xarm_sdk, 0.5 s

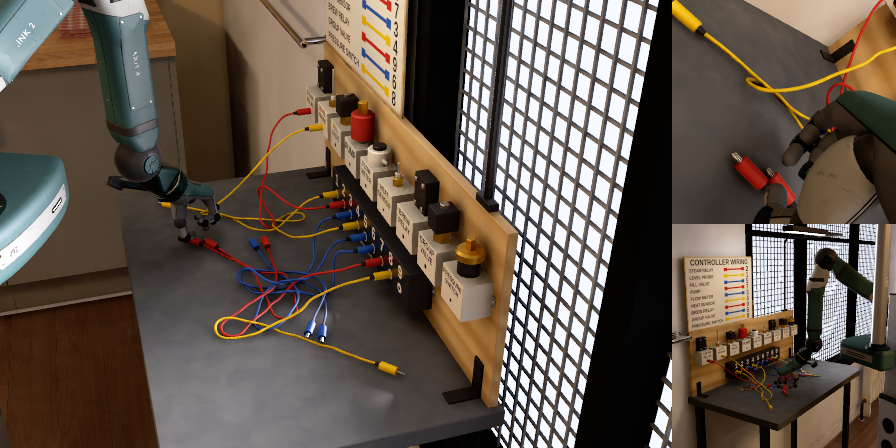R 284 365 23, 10 -2 -99, 43 90 3, 10, tips 18 29 107, 17 65 108, 7 43 74. Base. Camera 722 -908 808, -12 86 -50, 99 14 0
arm.set_servo_cartesian([284.1, 364.6, 23.1, 178.2, 5.7, 154.2])
arm.set_gripper_position(92)
arm.move_thumb(17.6, 28.9, 106.7)
arm.move_index(17.4, 65.4, 108.1)
arm.move_middle(6.6, 43.2, 73.9)
base.move(0.0, 0.0, 0.0)

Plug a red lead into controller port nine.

arm.set_servo_cartesian([280.6, 367.9, 12.1, 178.0, 6.0, 155.0])
arm.set_gripper_position(95)
arm.move_thumb(17.7, 28.9, 106.7)
arm.move_index(17.4, 65.3, 108.2)
arm.move_middle(6.6, 43.2, 74.0)
